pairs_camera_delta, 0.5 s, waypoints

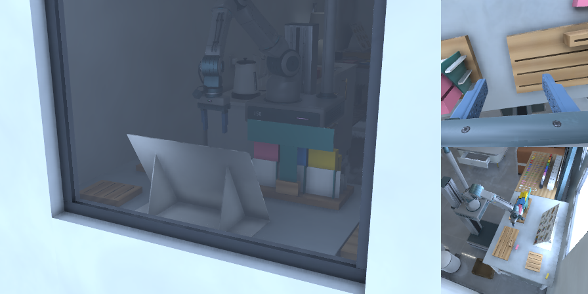R -20 -68 2018, 4 94 33, -83 -15 53, 72. Base. Camera 1507, -1 -96 -29

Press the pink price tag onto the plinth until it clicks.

position x=-140 y=+27 z=+19 rotation rx=+6.2 ry=+3.6 rz=-3.3 | base forward=+0 left=+0 turn_left=+0.0
